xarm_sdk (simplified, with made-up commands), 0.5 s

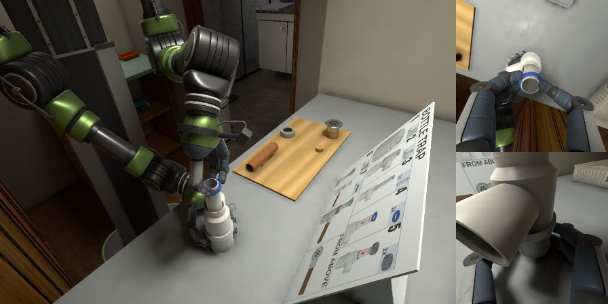R 526 107 25, 95 -9 -30, -10 -100 -1, 49, tips 0 -33 145, 12 33 146, -12 34 146. L 535 106 193, 1 -1 -100, 57 -82 1, 26, tips 0 19 142, 12 -22 146, -12 -26 147. Base. Camera 890 -50 544, -70 40 -59, 55 83 -10
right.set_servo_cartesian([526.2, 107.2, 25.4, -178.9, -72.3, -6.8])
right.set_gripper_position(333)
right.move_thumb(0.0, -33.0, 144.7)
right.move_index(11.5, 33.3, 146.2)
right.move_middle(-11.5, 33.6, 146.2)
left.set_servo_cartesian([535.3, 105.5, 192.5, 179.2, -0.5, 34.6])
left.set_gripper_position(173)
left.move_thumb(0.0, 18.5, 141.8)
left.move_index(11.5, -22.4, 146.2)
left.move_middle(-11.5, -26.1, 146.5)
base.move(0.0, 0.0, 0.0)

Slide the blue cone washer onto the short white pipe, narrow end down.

right.set_servo_cartesian([526.6, 107.7, 25.3, -179.2, -72.3, -6.5])
right.set_gripper_position(234)
right.move_thumb(0.0, -1.9, 134.2)
right.move_index(11.5, 5.5, 137.3)
right.move_middle(-11.5, 6.5, 139.0)
left.set_servo_cartesian([533.3, 105.6, 183.6, 180.1, 0.1, 34.7])
left.set_gripper_position(68)
left.move_thumb(0.0, -1.1, 134.1)
left.move_index(11.5, -0.9, 138.6)
left.move_middle(-11.5, -0.7, 138.1)
base.move(0.1, 0.0, 0.0)
